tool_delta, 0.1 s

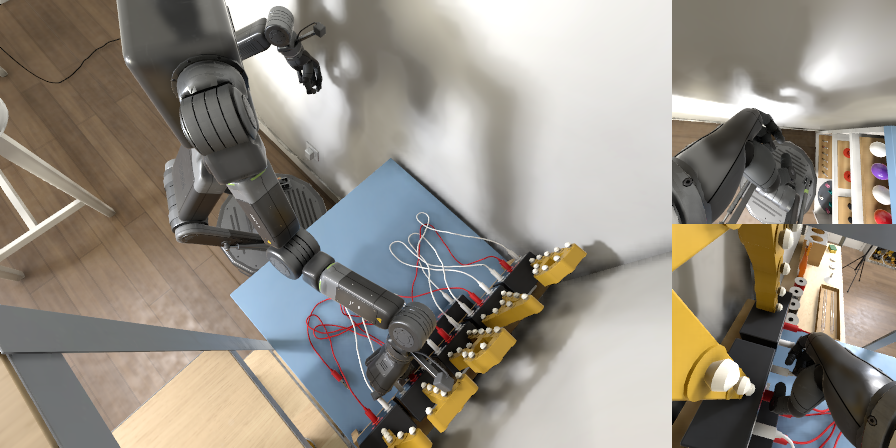R 163 837 -71, 38 90 -19, -78 20 -59, 18, tips 18 23 106, 17 67 106, 6 44 72, -10 42 63, -22 40 56. L -38 831 745, 22 77 -60, -32 -53 -79, 8, tips 18 -31 106, 18 -63 108, 7 -44 74, -10 -41 66, -21 -39 60. Base. Camera 940, 3 94 35, 100 -3 0

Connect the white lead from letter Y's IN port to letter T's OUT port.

R500502498500500500504t500500501i499506501m500500501r500500501l501500502 L500500500500500500501t501500500i500499500m500501500r500500499l500500500 B500500500
